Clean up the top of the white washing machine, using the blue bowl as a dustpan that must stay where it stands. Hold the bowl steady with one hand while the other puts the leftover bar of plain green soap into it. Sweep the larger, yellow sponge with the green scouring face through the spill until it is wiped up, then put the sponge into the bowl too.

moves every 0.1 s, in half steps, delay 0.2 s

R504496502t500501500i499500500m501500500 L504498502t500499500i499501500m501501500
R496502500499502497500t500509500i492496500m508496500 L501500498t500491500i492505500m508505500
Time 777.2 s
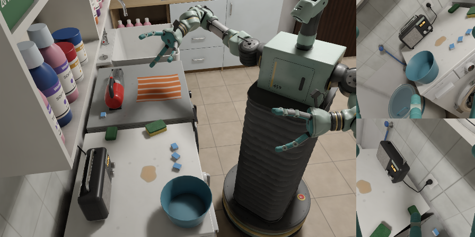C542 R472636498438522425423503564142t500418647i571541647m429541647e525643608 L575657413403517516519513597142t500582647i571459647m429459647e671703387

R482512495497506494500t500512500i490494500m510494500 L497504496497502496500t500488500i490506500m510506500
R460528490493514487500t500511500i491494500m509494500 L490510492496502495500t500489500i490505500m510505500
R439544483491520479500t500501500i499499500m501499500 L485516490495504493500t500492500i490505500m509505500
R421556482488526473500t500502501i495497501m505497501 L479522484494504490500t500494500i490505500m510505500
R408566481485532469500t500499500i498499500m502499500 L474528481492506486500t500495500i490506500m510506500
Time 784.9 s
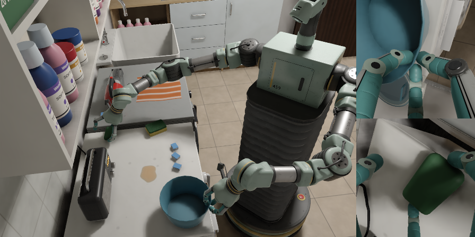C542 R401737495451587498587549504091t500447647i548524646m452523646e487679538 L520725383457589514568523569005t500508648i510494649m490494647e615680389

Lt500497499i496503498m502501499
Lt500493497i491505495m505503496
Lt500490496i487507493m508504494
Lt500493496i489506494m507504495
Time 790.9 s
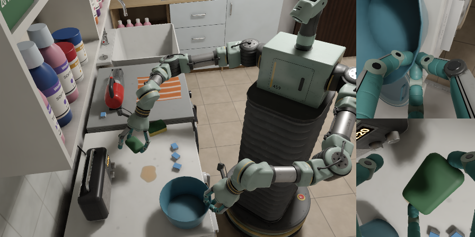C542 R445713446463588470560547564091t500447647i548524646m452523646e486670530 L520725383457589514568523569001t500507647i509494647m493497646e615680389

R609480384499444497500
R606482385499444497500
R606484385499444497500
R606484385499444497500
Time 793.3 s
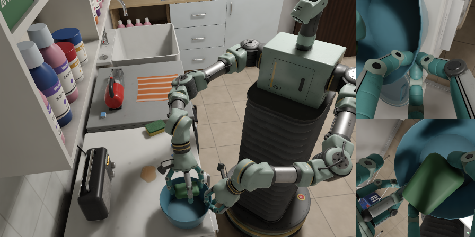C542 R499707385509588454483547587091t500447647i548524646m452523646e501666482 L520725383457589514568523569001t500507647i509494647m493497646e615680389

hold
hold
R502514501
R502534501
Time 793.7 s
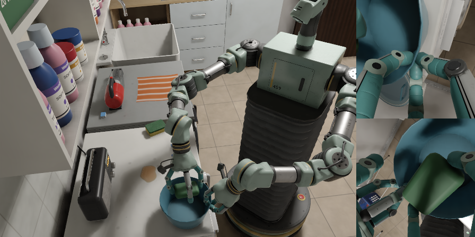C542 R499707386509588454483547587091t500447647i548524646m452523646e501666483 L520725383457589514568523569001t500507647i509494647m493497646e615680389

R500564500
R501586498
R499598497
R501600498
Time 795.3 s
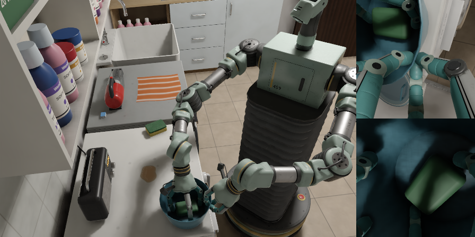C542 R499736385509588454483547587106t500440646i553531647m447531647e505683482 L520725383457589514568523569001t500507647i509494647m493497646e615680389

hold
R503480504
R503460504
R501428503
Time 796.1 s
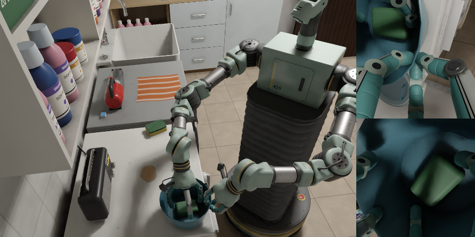C542 R498726385509588454483547587106t500440646i553531647m447531647e503676482 L520725383457589514568523569001t500507647i509494647m493497646e615680389

R481422590504528505500i496497500m504498500
R472460622503540506500i497498500m504498500
R466484638505546507500t500498500i500499500m500500499e445502613
R463500646505548507500t500501500i495497500m504497500e452512617
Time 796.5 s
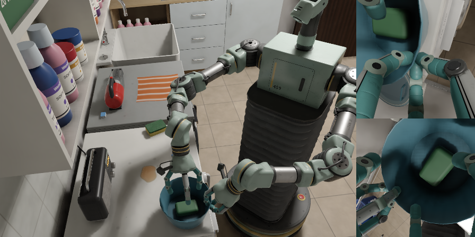C542 R497711392503589454490546588098t500444647i549529647m450529647e496668491 L520725383457589514568523569001t500507647i509494647m493497646e615680389

R463506646505548507500t500500499i499499500m501499500e460510615
R463508646505550507500t500502500i496498500m504498500
R465508647505550507500i501501500m500501500
R465510647506550506500
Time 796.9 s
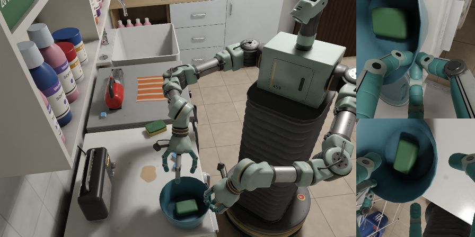C542 R490710413489590457510544589093t500445647i547527647m453527647e489670510 L520725383457589514568523569001t500507647i509494647m493497646e615680389

R463510646504548505500m499501500
R463512646504546505500m499500500
R463512646504546502500
R464514645502544501500
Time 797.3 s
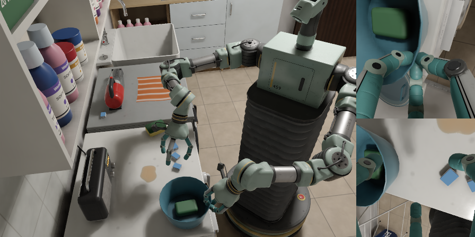C542 R484712435476590464531543585093t500445647i547527647m453528647e486669527 L520725383457589514568523569001t500507647i509494647m493497646e615680389

R464514645500544500500
R463514644498544499500
R462516645497542496500
R462516645496542495500
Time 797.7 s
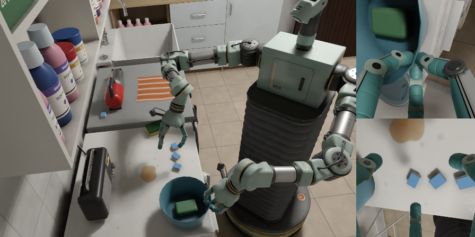C542 R478715457468590470550543576093t500445647i547527647m453527647e486669546 L520725383457589514568523569001t500507647i509494647m493497646e615680389

R462516645494540494500
R464518642494540494500
R466516638494538494500
R468516626494534494500
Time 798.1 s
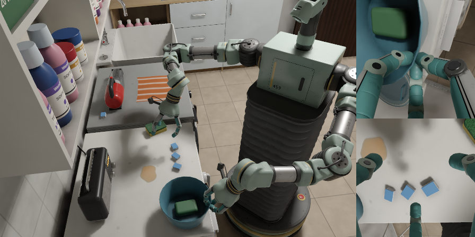C542 R472718478464590475566543562093t500445647i547527647m453527647e491667566 L520725383457589514568523569001t500507647i509494647m493497646e615680389

R472512610494530494500
R477510588496524495500
R484506567496518498500
R491502541
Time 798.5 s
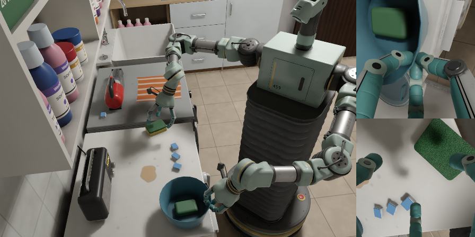C542 R466720497463590479577543548093t500445647i547527647m453527647e498662580 L520725383457589514568523569001t500507647i509494647m493497646e615680389

R497500521
R501498510500502500500
hold
hold
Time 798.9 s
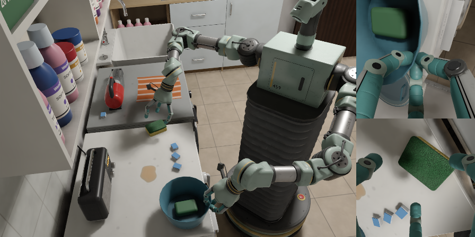C542 R465721503463591480580543543093t500445647i547527647m453527647e500660584 L520725383457589514568523569001t500507647i509494647m493497646e615680389

hold
R497508496
R492522493 Li486508491
R483544489
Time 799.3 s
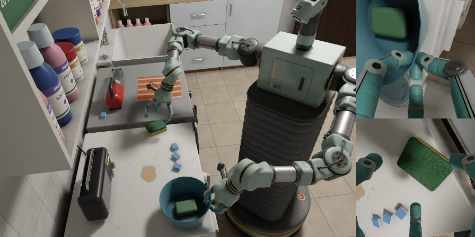C542 R465721504463591480580542543093t500445647i547527647m453527647e500660584 L520725383457589514568523569001t500507647i509494647m493497646e615680389

R477558488
R476564485
R477560488
R482550490
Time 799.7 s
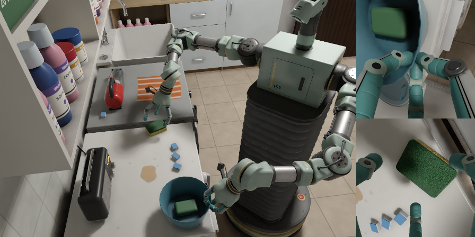C542 R461729502463591480580542543093t500445647i547527647m453527647e498663581 L520725383457589513568523569001t500507647i508494647m493497646e615680389

R486538492
R492524493
R497512496
hold
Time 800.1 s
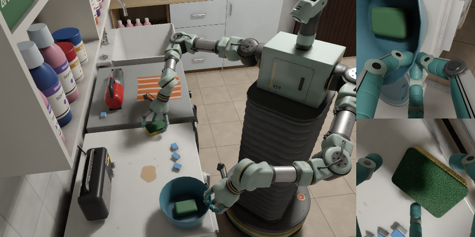C542 R459736501463591480580542543093t500445647i547527647m453527647e497666579 L520725383457589513568523569001t500507647i508494647m493497646e615680389

Rt500503500i497498500m504498500
Rt500511500i490494500m510494500
Ri490494500m510494500
Rt500511500i490494500m510494500
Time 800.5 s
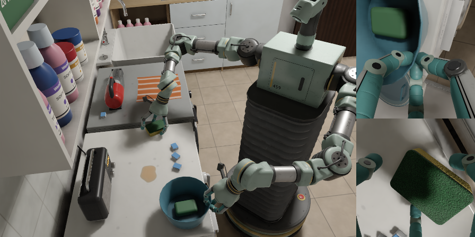C542 R458737500463591480580542543090t500447647i546527647m454527647e497666578 L520725383457589513568523569001t500507647i508494647m493497646e615680389

Rt500502499i497498499m504498499
Rt500506499i491495499m509495499
Rt500501500i498500500m501500500
Rt500505499i494498499m505498499
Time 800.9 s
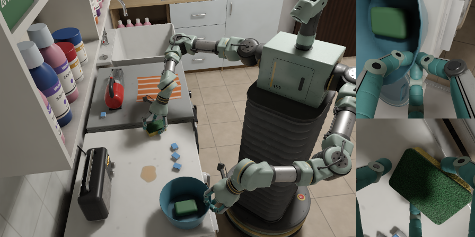C542 R458737500463591480580542543069t500458646i538521646m463521646e497666578 L520725383457589513568523569001t500507647i508494647m493497646e615680389

Rt500501500i497500500m502500500
Rt500503499i495498499m505498499
Rt500505499i491496498m509496498
Rt500500501i498500500m502500500
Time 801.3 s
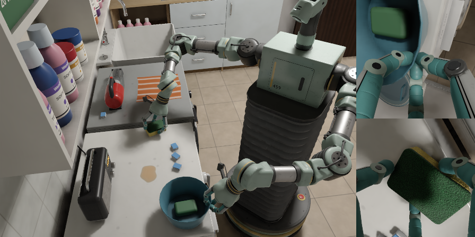C542 R458737500463591480580542543065t500461646i536520646m463520646e497666578 L520725383457589513568523569001t500507647i508494647m493497646e615680389

Rt500503500i494498499m506498499
Rt500505500i491496499m509496499
Rt500504499i492497499m507497499
Rt500502500i494498500
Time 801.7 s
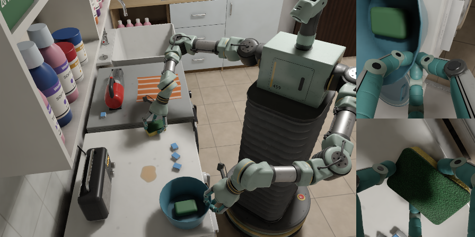C542 R458737500463591480580542543061t500464646i535519646m465519646e497666578 L520725383457589514568523569001t500507647i508494647m493497646e615680389

Rt500501500
Rt500500501i497500500m504500500
Rm503500500
hold
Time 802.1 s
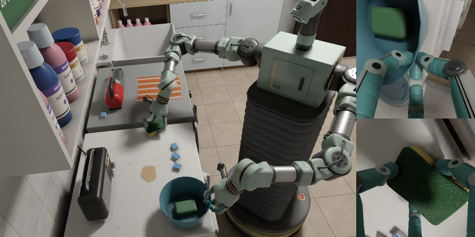C542 R458737500463591480580542543055t500467646i533517647m467517646e497666578 L520725383457589514568523569001t500507647i508494647m493497646e615680389

R503496499
hold
hold
R501480498m503500500
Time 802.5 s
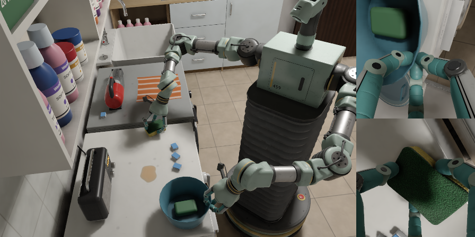C542 R458737500463591480580542543056t500467647i533517647m466517647e497666578 L520725383457589514568523569001t500507647i508494647m493497646e615680389

R501462494i497500500 Li487509492
R496442473500496500500
R491434445502492501500
R482440408503484504500
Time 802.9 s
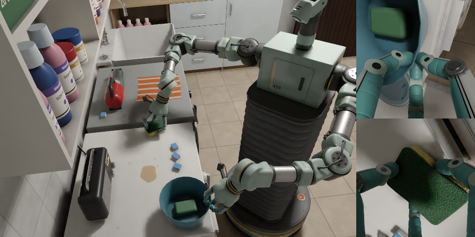C542 R458735500463591480580542543057t500467647i533518647m466518647e497665578 L520725383457589514568523569001t500507647i508494647m493497646e615680389

R477454380503480504500e457530395
R471470361503476504500e455532373
R469480353503474504500e459526366
R470490351501472503500
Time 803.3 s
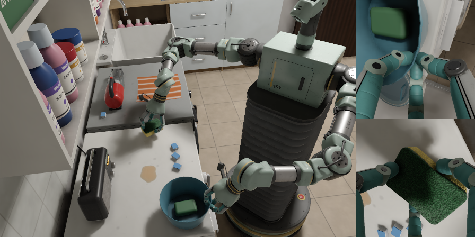C542 R455727487463590478576543549057t500467647i534518647m466518647e492669566 L520725383457589513568523569001t500507647i509494647m493497646e615680389

R470498351501472503500
R470506354500472500500
R470512358498472499500
R472516371496474498500
